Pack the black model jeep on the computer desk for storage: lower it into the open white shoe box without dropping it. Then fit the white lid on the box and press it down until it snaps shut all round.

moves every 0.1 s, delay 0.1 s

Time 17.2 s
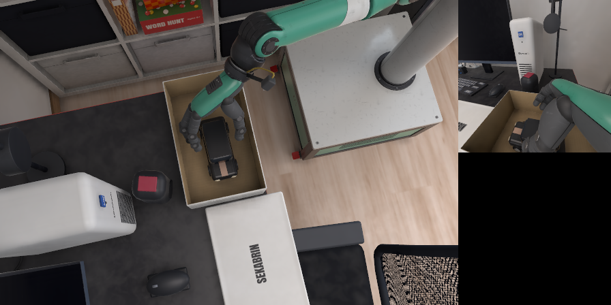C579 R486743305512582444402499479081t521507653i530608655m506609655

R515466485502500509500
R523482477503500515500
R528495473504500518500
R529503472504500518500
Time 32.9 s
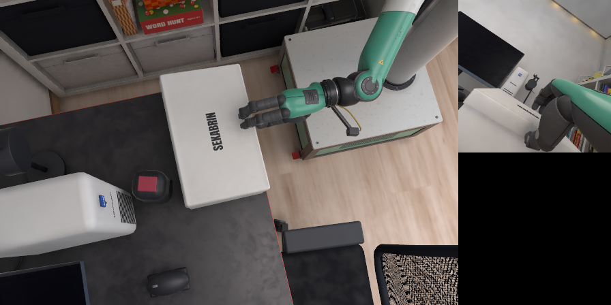C579 R508746315419555481446417488054t521521653i530595655m506595655

R500506500
R500502500
hold
hold
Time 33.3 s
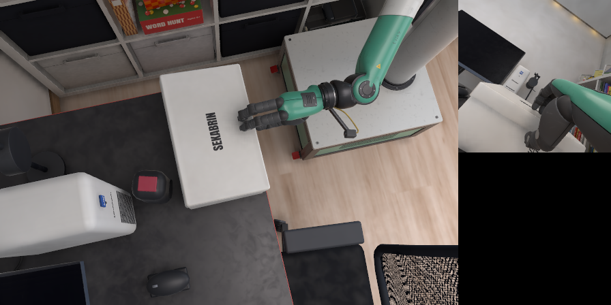C579 R508750315419556481446417487054t521521653i530595655m506595655

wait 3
R497500500500500502500
R494500499499500504500
R494500499499500505500
R496499499499500504500
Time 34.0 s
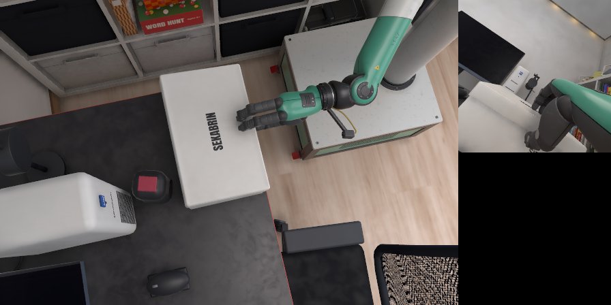C579 R507749315418554481447416488054t521521653i530595655m506595655

R499496499
R500493500
R500491500
R500491500t501501500
